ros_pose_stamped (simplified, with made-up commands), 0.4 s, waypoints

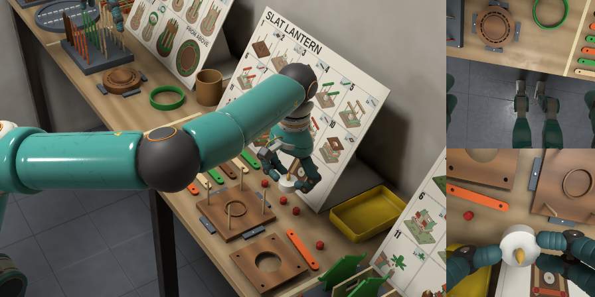R 557 -461 117, 1 0 -100, -13 99 0, 30, tips 0 -25 130, 12 22 131, -12 21 131. L 509 129 263, 0 0 -100, 0 -100 0, 126, tips 0 75 145, 12 -74 147, -12 -74 147. Base. Camera -110 -1078 953, 49 60 -64, 77 -63 0
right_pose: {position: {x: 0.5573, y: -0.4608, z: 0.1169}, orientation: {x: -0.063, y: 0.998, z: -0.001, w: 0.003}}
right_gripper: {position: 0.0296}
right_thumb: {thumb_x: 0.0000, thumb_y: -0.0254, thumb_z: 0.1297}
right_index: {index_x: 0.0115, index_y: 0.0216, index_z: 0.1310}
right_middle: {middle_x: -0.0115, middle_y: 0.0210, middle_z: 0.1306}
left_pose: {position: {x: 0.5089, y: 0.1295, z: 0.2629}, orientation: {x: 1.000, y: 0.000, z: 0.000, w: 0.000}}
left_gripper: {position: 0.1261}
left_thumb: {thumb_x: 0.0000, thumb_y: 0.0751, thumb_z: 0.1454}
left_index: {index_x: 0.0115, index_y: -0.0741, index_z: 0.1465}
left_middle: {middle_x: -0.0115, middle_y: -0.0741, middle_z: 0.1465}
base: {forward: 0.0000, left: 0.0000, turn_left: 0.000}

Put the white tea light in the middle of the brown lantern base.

right_pose: {position: {x: 0.5044, y: -0.3811, z: 0.1137}, orientation: {x: 0.047, y: 0.999, z: 0.002, w: -0.002}}
right_gripper: {position: 0.0148}
right_thumb: {thumb_x: 0.0000, thumb_y: -0.0200, thumb_z: 0.1279}
right_index: {index_x: 0.0115, index_y: 0.0175, index_z: 0.1293}
right_middle: {middle_x: -0.0115, middle_y: 0.0161, middle_z: 0.1287}
left_pose: {position: {x: 0.5090, y: 0.1295, z: 0.2626}, orientation: {x: 1.000, y: 0.000, z: 0.000, w: 0.000}}
